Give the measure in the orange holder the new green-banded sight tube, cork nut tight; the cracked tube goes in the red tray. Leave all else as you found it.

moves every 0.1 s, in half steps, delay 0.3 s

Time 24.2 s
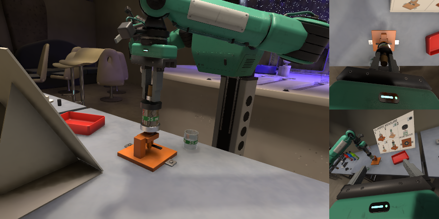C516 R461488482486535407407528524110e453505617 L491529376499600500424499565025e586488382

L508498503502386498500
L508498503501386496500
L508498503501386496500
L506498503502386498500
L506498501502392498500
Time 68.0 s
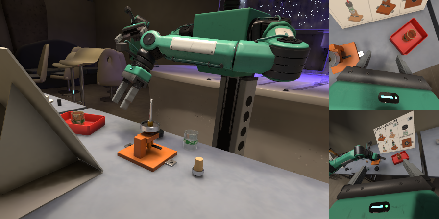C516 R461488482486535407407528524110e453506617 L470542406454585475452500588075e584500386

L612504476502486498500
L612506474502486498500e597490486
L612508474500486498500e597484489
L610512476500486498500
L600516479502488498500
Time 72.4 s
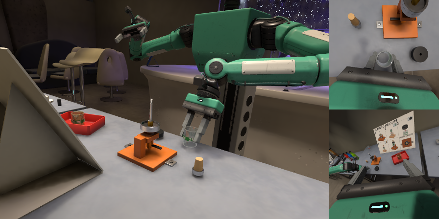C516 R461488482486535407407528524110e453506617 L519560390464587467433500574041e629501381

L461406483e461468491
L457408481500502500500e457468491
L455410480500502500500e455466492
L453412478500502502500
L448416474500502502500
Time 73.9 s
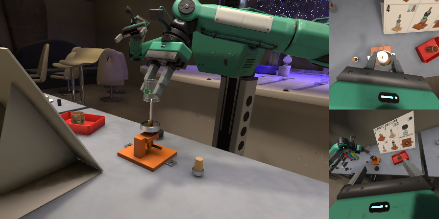C516 R461488482486535407407528524110e453506617 L490527375462587469437500578041e604491379

L502518500
L502508502
L502502502
L502500502
hold
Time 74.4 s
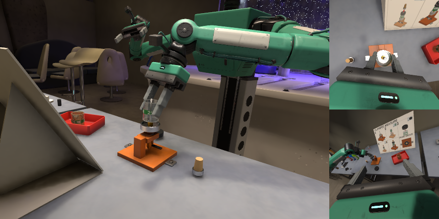C516 R461488482486535407407528524110e453506617 L490538375462587469437500578041e605496380

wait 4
L502500500
L500504500
L500512500
L502514500
L502512500
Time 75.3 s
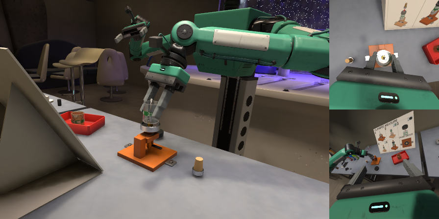C516 R461488482486535407407528524110e453506617 L490539375462587469437500578041e605496380

L502506502500500500500
L502502502
hold
hold
L502500502500500500519
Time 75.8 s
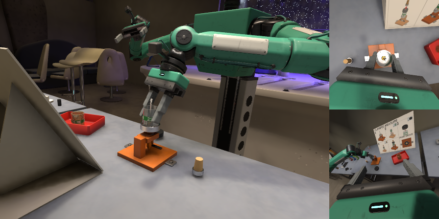C516 R461488482486535407407528524110e453506617 L490542375462587469437500578041e605497380

L502498502
hold
hold
hold
hold
L502486502500500500518e498490498
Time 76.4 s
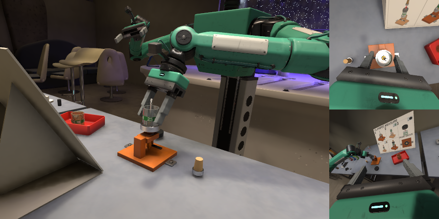C516 R461488482486535407407528524110e453506617 L490542375462587469437500578060e605497380

L507474505e499482496
L509454509
L514444516
L517444540500504500500
L521464566500508500500
L519500586500510500500
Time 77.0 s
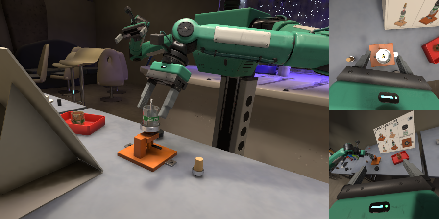C516 R461488482486535407407528524110e453506617 L491536376462587469437500578078e605494379

L516536593500510500500
L513564589500512500500
L510574581500512500500
L509578567500510500500
L507574552500508500500
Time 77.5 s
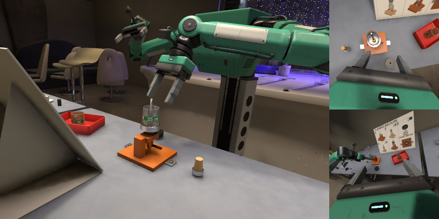C516 R461488482486535407407528524110e453506617 L496535395459587472443500582078e607494379

L506562531500508500500e499526508
L504542516e501514504
L503522506
hold
hold
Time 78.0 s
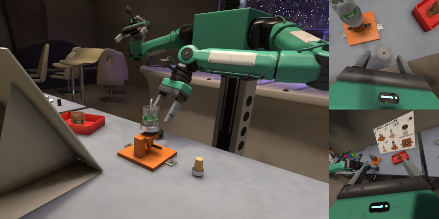C516 R461488482486535407407528524110e453505617 L497554409457587475450500587078e606504382

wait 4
L504498499
hold
hold
hold
L495524495500502500490
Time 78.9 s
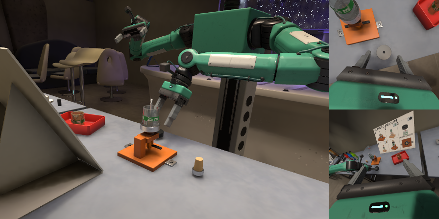C516 R461488482486535407407528524110e453506617 L497555409457587475450500587078e606504382

L489546489
L487554490500500502500
L489540491
L496524497
L500506498
hold
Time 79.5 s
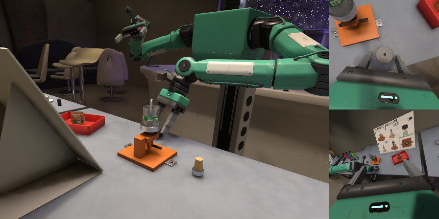C516 R461488482486535407407528524110e453506617 L495562407457587476451500587068e605507383

L502496500500500500480
hold
hold
hold
hold
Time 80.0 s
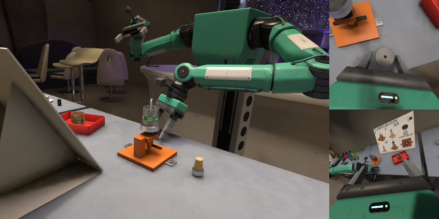C516 R461488482486535407407528524110e453506617 L494565407456587476451500587053e605509383

L502498502500500500495
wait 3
L502490500
L502480500
L502464500500498500500
L502450498500496500500
L501428494500494500500e491468491
L498408486500494500500e492456487
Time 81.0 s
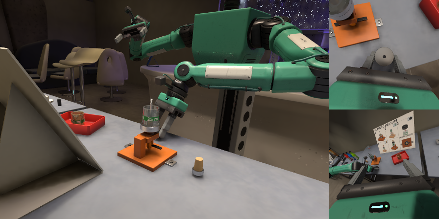C516 R461488482486535407407528524110e453506617 L494563407457587476451500587053e605508383

L497400476500492500500e491456489
L498402466500492500500e493458491
L496406454500492500500e499458490
L497414444500492500500e499462492
L495424432500492502500e499466494
